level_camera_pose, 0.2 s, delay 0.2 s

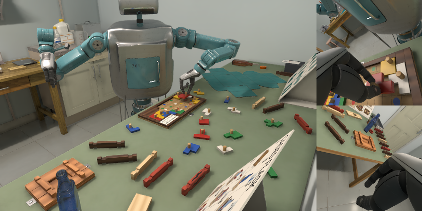R -485 335 952, 0 100 0, 20 0 -98, 12, tips 15 28 125, 15 65 126, 7 43 74. L 143 467 1136, -4 100 -3, 99 4 -13, 0, tips 16 -36 125, 16 -59 126, 6 -44 68. Base. Camera 1310, -1 43 90, 100 3 0
R379584488500600500520500402012t500500500i500500500m500500500 L536617534496600497599504487000t500500500i500500500m500500500 B500500500

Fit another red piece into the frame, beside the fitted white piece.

Rt500500499 L535620534492600496599507485000t501495499i500505498
